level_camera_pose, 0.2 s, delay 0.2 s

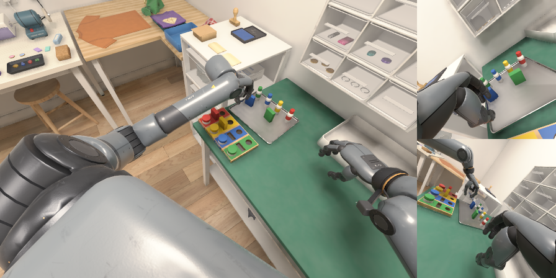R 355 474 233, -5 95 31, -13 -32 94, 44, tips 17 17 124, 26 77 125, 6 77 125, -15 77 121. L 139 515 548, 10 99 7, -74 12 -66, 26, tips 16 -26 124, 25 -68 125, 6 -68 125, -13 -40 66. Base. Camera 610, 0 83 56, 100 0 0
R589619308495595531487468594044t500500500i500500500m500500500r500500500 L535629387510599507426512434026t500500500i500500500m500500500r500500500 B500500500

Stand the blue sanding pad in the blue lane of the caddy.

Ri500499500r500499500 L543629397509599508429512430026
